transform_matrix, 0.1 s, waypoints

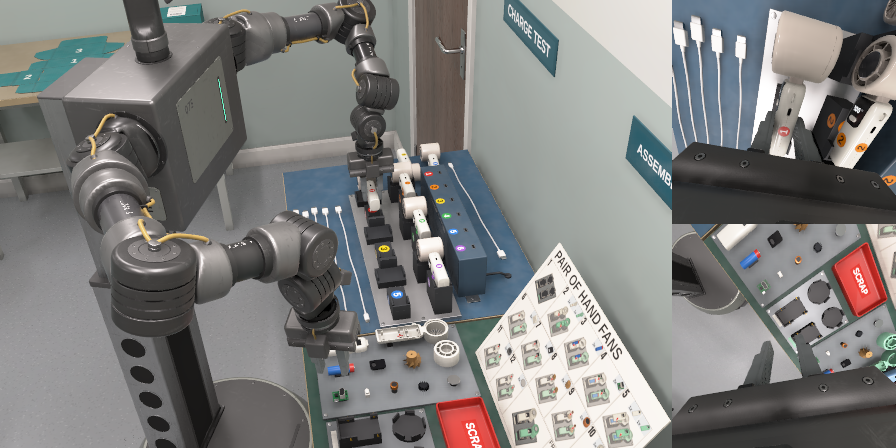R 444 -337 203, 6 12 -99, 100 -1 6, 32. L 365 367 77, 1 0 -100, 94 35 0, 26. Base. Camera 718 -1147 1105, -24 78 -58, 97 24 -8
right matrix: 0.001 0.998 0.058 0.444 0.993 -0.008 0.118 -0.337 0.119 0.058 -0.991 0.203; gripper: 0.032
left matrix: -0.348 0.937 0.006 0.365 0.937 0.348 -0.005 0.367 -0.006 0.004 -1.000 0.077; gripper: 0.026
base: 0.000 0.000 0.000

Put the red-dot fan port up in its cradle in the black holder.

right matrix: 0.002 0.998 0.060 0.444 0.992 -0.009 0.124 -0.336 0.124 0.059 -0.990 0.203
left matrix: -0.349 0.937 0.005 0.365 0.937 0.349 -0.003 0.367 -0.005 0.004 -1.000 0.073; gripper: 0.012
base: 0.000 0.000 -0.001
